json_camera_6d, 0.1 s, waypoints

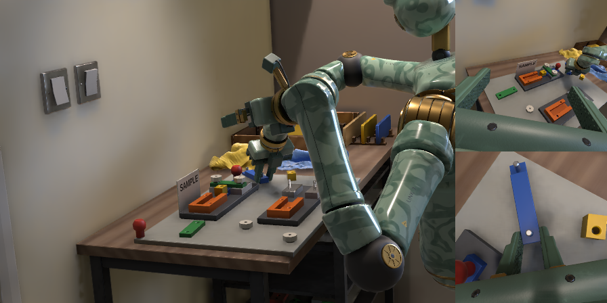R 95 66 2005, -15 72 68, 93 -14 35, 24. L 51 -66 1462, -44 11 89, 88 -16 45, 110. Base. Camera 1394, -7 -97 -22
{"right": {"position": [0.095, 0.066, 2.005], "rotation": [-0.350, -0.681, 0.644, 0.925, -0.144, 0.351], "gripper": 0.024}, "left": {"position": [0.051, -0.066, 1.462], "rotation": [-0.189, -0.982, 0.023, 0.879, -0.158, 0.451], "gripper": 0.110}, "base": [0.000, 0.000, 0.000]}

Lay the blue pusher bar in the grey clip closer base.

{"right": {"position": [0.091, 0.008, 1.991], "rotation": [-0.508, -0.651, 0.564, 0.824, -0.178, 0.537], "gripper": 0.014}, "left": {"position": [0.051, -0.067, 1.462], "rotation": [-0.188, -0.982, 0.023, 0.879, -0.158, 0.451], "gripper": 0.110}, "base": [0.000, 0.000, 0.000]}
